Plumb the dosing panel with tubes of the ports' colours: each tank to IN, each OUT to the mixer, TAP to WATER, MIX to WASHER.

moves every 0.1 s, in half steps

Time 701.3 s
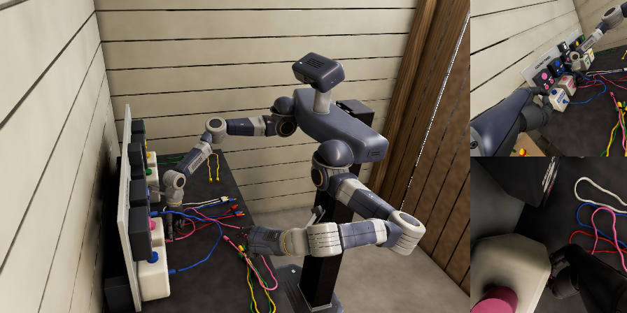C530 R439737493497564424499576564007t506538622i525557625m504563627r490542558l478541552e483657574 L517669411480594527588530462000t532422594i529390621m505460564r490462558l478462554e614654415

Rt510493502i500506500m502499498
Rt508493502i500505500m502499498l500500504
Rt505496500i500505500r500500502l500500502
Rt501499500i500504501m501498499r500500502
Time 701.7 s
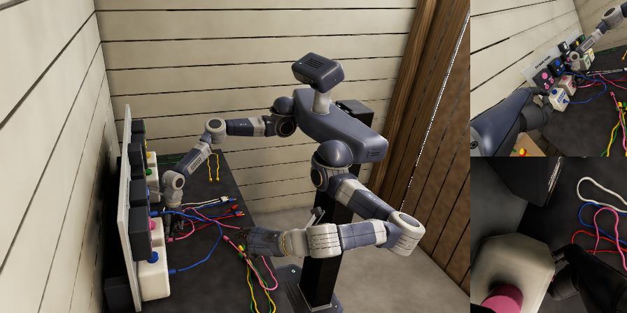C530 R438737492496564423498577564017t517531625i523561624m507564626r490541564l479539559e483657574 L517669411480594527588530462000t532422594i529390621m505460564r490462558l478462554e614654415

R496498493t499501500m500497499
R503498495494504500500t499503500i501504501
R509500495493508498500t499507498i501500500m499496498r500500499l500500499
R519500497492512497500t500508497i500497499m499494498r500500498l500500498
